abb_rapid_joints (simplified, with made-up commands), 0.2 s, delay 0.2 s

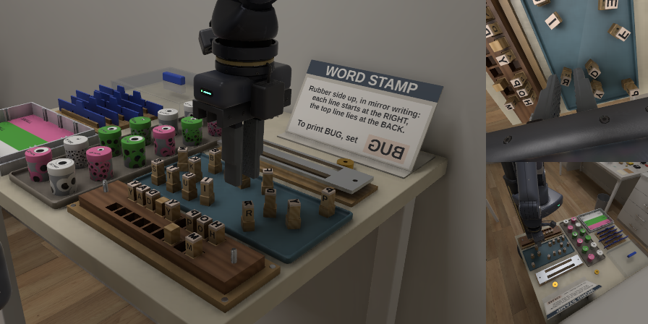R joints 44 34 100 1 46 70, 349 -275 73, 0 1 -100, 91 -40 -1, 19. Torso joints 500. Base. Camera -165 -457 333, 86 30 -41, 34 -94 1
MoveAbsJ [43.8,34.5,99.7,0.6,46.5,69.6], v10, fine, tool0;
g_MoveTo 19.2;
Set_torso [500.1];
Set_base [0.0,0.0,0.0];

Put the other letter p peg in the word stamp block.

MoveAbsJ [46.9,44.6,81.4,0.2,54.3,67.6], v400, fine, tool0;
Set_base [-0.1,-0.1,0.0];
